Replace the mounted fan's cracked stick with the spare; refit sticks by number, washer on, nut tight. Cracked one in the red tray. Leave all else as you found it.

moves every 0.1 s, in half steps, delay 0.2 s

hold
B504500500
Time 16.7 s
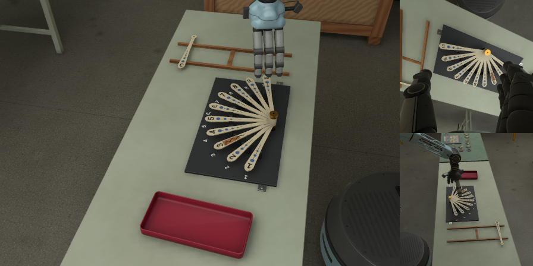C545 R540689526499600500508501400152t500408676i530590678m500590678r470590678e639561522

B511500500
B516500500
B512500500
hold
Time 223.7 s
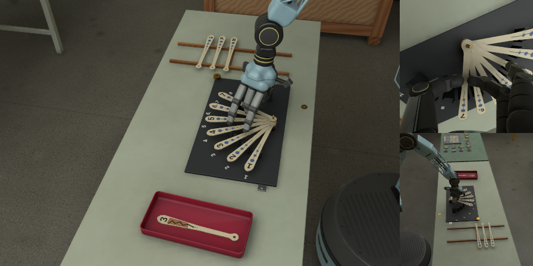C545 R535737514489599487439483422005t500483658i530595677m500512660r470594676e609575529

hold
R502500500t500498500m500502500
R502500502t500497500i500509496m500504500r500509496
Rt500494500i500517491m500507500r500517491
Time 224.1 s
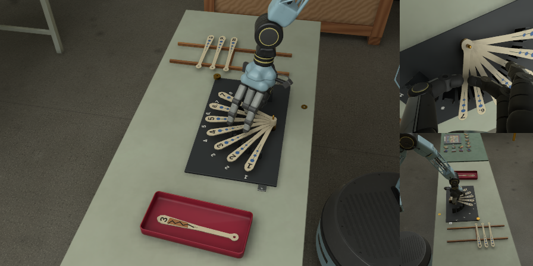C545 R535737514489599487439483423007t500482658i530595677m500512660r470594676e609576529

R500498500t500496500i500517490r500517490
R500488500500502500500t500498499i500514490m500504500r500515490
R500476506500504500500i500512491r500514489
R497470520500512500500i500511491r500511491
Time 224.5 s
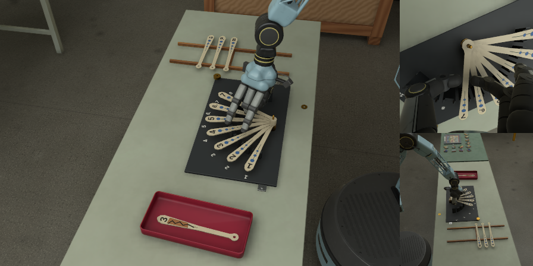C545 R535737515489599487439483423018t500478658i530611668m500519660r470611668e609576529

R492470536500522498500
R489474558500530498500i500504496
R484478575500534500500i500502498r500502499
R482482591500536500500
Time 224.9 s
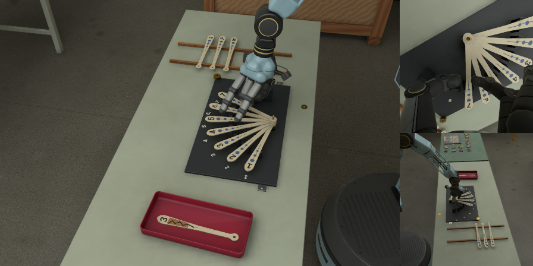C545 R534731520489599488430484430019t500478657i530623658m500520660r470623658e613573528

R481488599502536498500
R479494603502534498500
R479498605502532500500
R481502605500530500500
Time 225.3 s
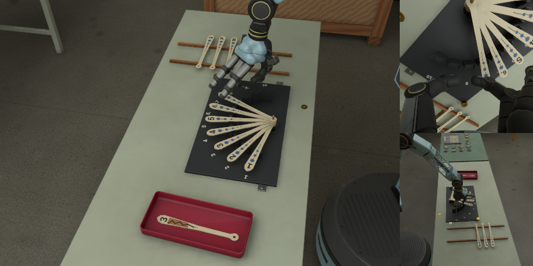C545 R530727539487599492415484450019t500478657i530624657m500520660r470625657e614573531

R479504603500530500500e481520523
R479506605502530500500
R479510603502530500500
R479516603502530500500
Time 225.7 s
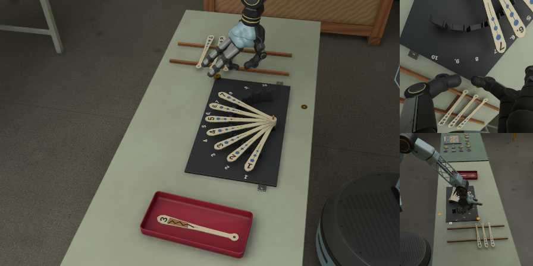C545 R526728561485599494406484471019t500478657i530624657m500520660r470625657e611577537

R481520601502532500500
R482524593502532498500
R484528585502532500500
R487532567502530500500
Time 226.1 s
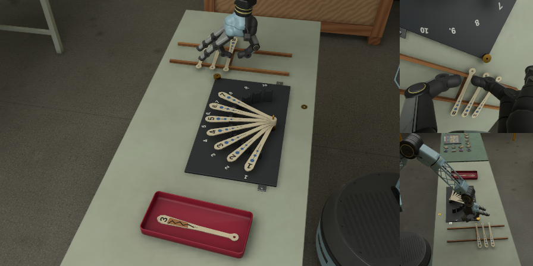C545 R522731583485599498401485493019t500478657i530624657m500520660r470625657e606583543

R492532550502528500500
R492530534502522500500
R495530524502516500500
R497528514
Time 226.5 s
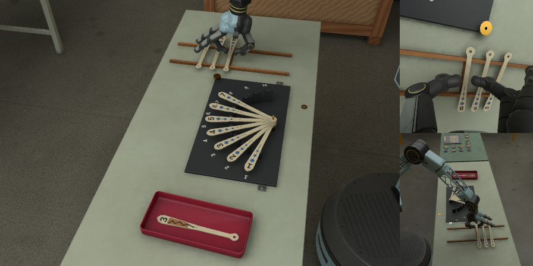C545 R519738596486599501402486514019t500478657i530624657m500520660r470625657e599591548

R498522504500504500500
R500514502
R500508500
hold
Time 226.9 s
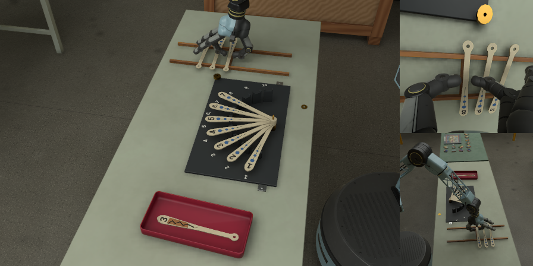C545 R519743599487599502403486520019t500478657i530624657m500520660r470625657e596595549

hold
hold
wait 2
R498508502t500503501m500496500
R498516504t500505501m500495500
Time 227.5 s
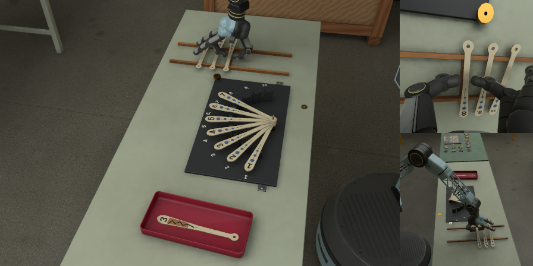C545 R518743599487599502403486520019t500478657i530624657m500520660r470625657e595596550

R498514504t500505500m500495500
Rt500504500m500495500
R500500500t500504500m500495500
Rt500504500m500495500
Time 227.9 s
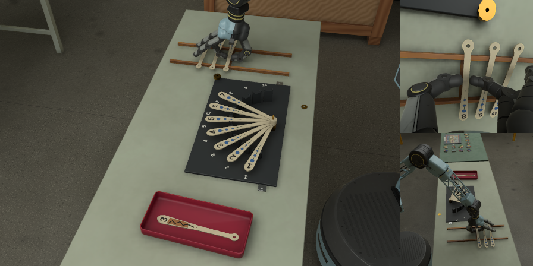C545 R518746600487599502403487520011t500481658i530624657m500515660r470625657e594597550

Rt500501500m500498500
R500498500t500500499i500499501m500496498r500499501
R500490500t500502498i500496504m500494496r500496504
R500480500i500494505r500494505
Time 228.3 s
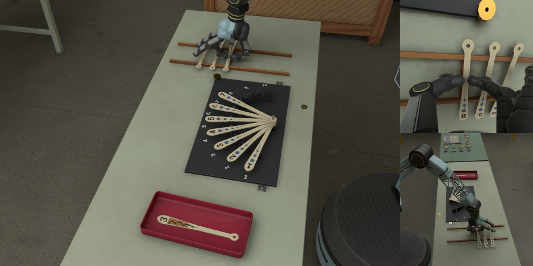C545 R518746600486599502403486520005t500484659i530624657m500513661r470625657e594597550

R500474500t500504498i500492506m500493496r500492507
R500474500t500505498i500492506m500492496r500492506
R500484500i500492506r500492506
R500494500i500492505r500492506
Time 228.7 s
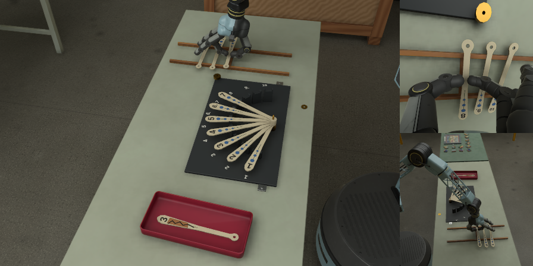C545 R518742600486599502403486520005t500483658i530617663m500512661r470618663e595595550

Ri500492505r500492505
Ri500492505
R500498500i500492505
R500488496i500492504m500491495r500495503
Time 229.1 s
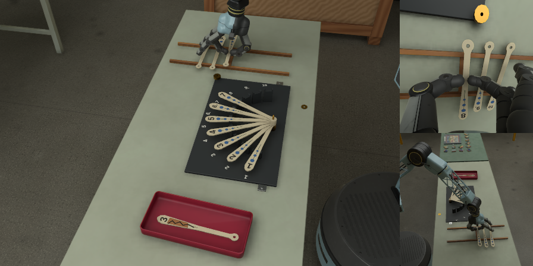C545 R518740600487599502403486520005t500484658i530607670m500512661r470607671e596594549

R502474490502496500500i500492504r500494503
R507458472502488502500
R512448451500478502500
R520450427498472500500i500498501r500496502
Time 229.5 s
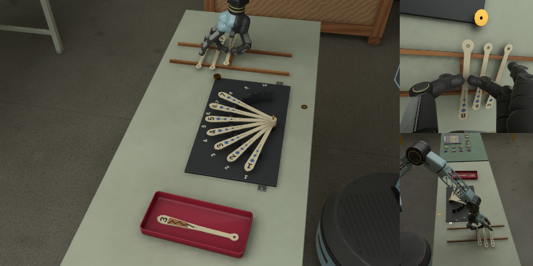C545 R518737598486599503403486518005t500484658i530597675m500512661r470601674e597593548

R522456411500472500500
R525466401500474500500
R527474397498474500500
R527482397498476500500
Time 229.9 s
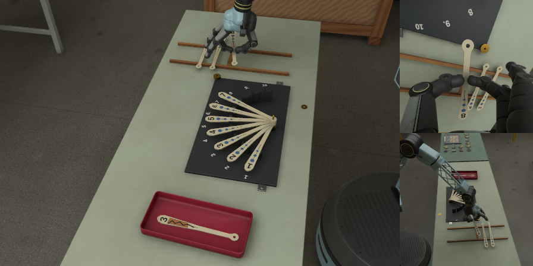C545 R522727582485599500401485499005t500484658i530595676m500512661r470597676e605583542

R527486397498478500500
R525488393500478500500
R525492395500478500500
R525498395498476500500
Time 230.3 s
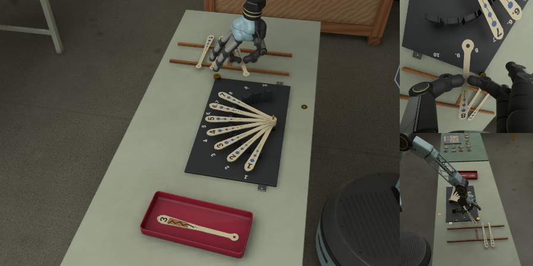C545 R528723560484599497403484482005t500484658i530595676m500512661r470596676e613575534

R527502397498476500500
R527504399498474500500
R525508405498474500500
R520512419498476500500
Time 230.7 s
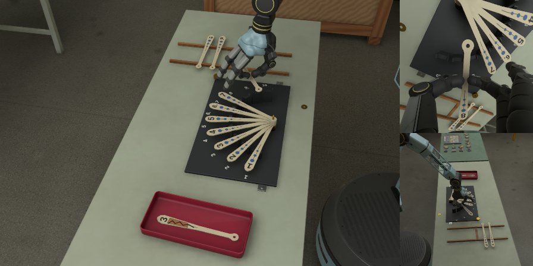C545 R533723538484599495408484465005t500484658i530595676m500512661r470596676e618570526

R515514435498478500500
R512516451498480500500
R510518464498484500500
R507520478500490500500
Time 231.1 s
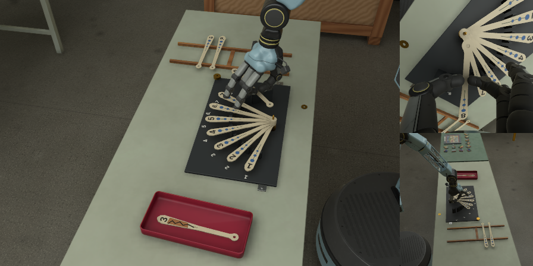C545 R537726522486599492415483450005t500484658i530595676m500512661r470596676e619568522

R503518488500494500500
R500514494
R500508500
hold
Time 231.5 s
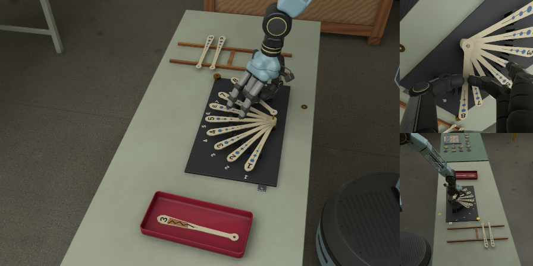C545 R538730518486599491419483444005t500484658i530595676m500512661r470596676e617569522

R500500500
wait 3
R502502500
R502506500
R500508500
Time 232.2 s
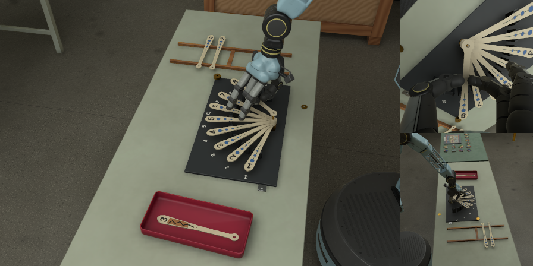C545 R538731518486599490419483444005t500484658i530595676m500512661r470596676e616570522

R500508500
R500506500
R500504500
R500502500
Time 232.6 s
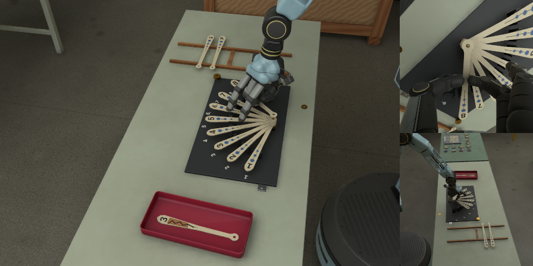C545 R539732518486599490419483444005t500484658i530595676m500512661r470596676e615571523

hold
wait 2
Rt500503498m500490494r500499500
hold
hold
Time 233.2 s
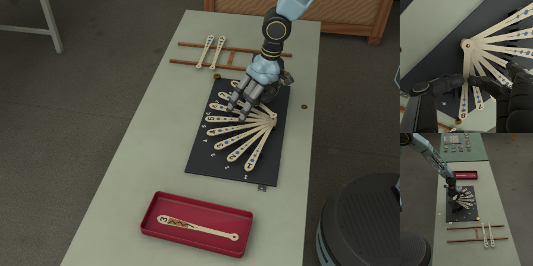C545 R538733518486599490419483444005t500484658i530595676m500512661r470596676e614571523

hold
hold
R500502500
R500504500
R500506500
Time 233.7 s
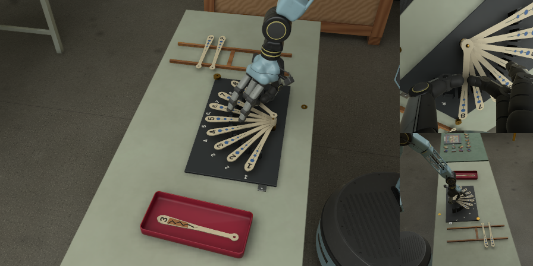C545 R539733518486599490419483444005t500483658i530595676m500511661r470595676e614571523

R502508500
R502510500
R500512500
R500510500
